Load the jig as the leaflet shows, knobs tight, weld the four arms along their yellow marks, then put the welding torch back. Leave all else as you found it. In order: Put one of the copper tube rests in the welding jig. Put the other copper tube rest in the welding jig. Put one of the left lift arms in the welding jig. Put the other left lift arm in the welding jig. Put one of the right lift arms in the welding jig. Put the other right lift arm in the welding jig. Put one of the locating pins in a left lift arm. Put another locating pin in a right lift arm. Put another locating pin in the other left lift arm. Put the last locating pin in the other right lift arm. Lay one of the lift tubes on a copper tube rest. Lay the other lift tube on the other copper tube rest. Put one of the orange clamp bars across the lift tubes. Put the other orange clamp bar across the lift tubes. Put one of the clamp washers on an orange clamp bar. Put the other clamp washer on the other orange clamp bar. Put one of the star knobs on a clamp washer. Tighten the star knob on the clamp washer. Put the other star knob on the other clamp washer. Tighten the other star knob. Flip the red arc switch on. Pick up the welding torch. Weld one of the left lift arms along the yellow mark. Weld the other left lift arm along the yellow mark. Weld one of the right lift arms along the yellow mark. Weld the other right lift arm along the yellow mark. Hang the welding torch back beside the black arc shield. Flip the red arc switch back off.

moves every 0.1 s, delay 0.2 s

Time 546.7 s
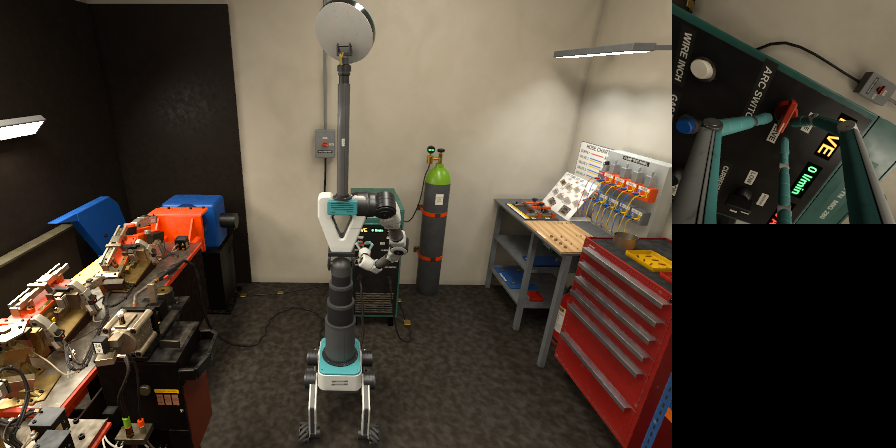C521 R548773859501500600506400500036t500472700i517510696m477513699e587716730

R498497502500501500500i516509505
Ri516509505
hold
Ri515508505
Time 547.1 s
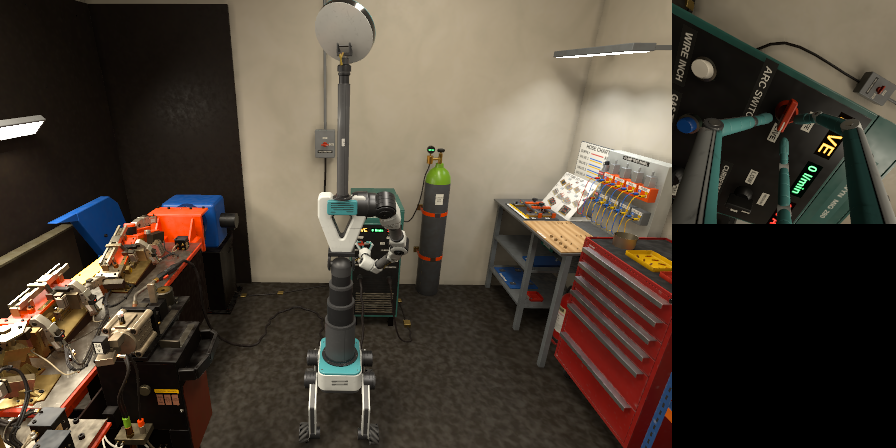C521 R548773859501500600506400500039t500473700i521512698m477513700e587716730

hold
R499496501
R498496485500500499500
R498496466500501498500
R498498447500501497500i497498499
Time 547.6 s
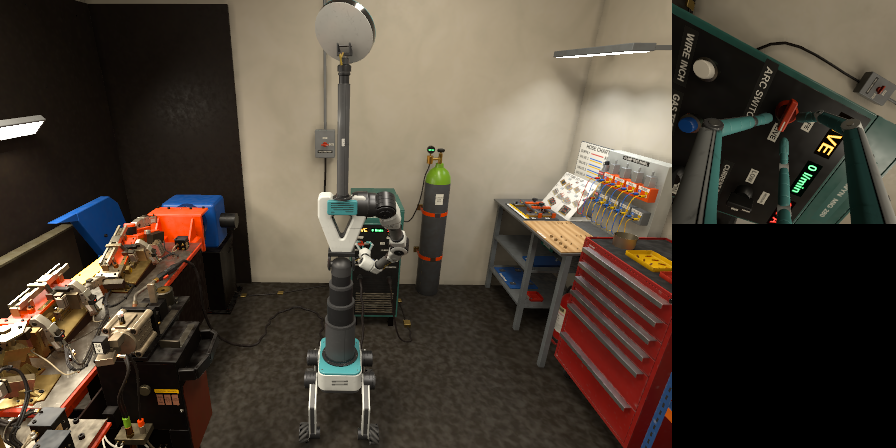C521 R548773858501500600506400500048t500473700i532518702m477513700e588716730

R499497438500501496500i489494497
R499498436500500496500i489494497e531503466
R499498440501500496500
R499498456
